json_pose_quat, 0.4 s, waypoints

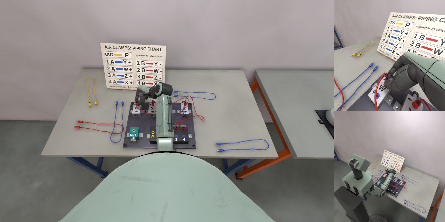R 663 183 77, -17 48 -86, 94 33 1, 0, tips 20 43 148, 22 69 150, 8 52 80, -13 49 71. Base. Head 0 56. Camera 99 0 811, 56 0 -83, 0 -100 0
{"arm": {"position": [0.663, 0.183, 0.077], "rotation": [0.215, -0.556, -0.788, -0.155], "gripper": 0.000, "thumb": [0.020, 0.043, 0.148], "index": [0.022, 0.069, 0.150], "middle": [0.008, 0.052, 0.080], "ring": [-0.013, 0.049, 0.071]}, "base": [0.000, 0.000, 0.000], "head": [0.001, 0.977]}

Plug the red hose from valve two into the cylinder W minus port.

{"arm": {"position": [0.662, 0.182, 0.064], "rotation": [0.215, -0.557, -0.788, -0.152], "thumb": [0.024, 0.076, 0.133], "index": [0.028, 0.036, 0.134], "middle": [0.008, 0.053, 0.077], "ring": [-0.013, 0.050, 0.069]}}
